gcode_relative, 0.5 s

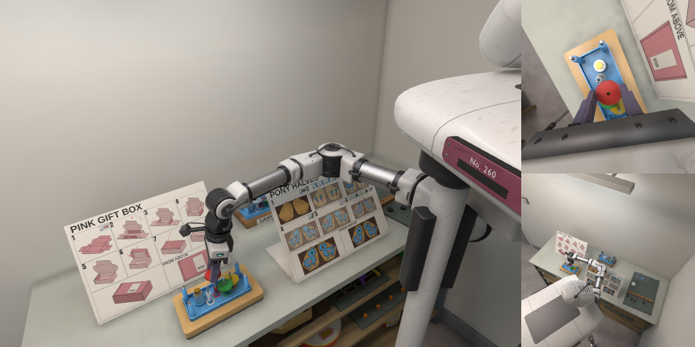R 333 613 114, -7 26 -96, 96 28 0, 42. Base. Camera -270 436 730, 89 2 -46, -3 -100 -9

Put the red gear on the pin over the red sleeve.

G91 G1 X1.0 Y0.0 Z-4.6 A-0.2 B0.1 C0.0 S31.9
